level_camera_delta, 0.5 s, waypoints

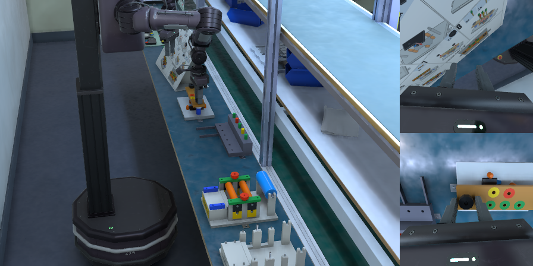R -7 1147 2424, 0 100 0, -28 0 96, 35. L -152 1081 2837, 0 100 0, -48 0 -88, 37. Base. Camera 1238, 0 48 88, 100 0 0

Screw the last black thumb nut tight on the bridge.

R500500500500382501500 L500500500 B500500500
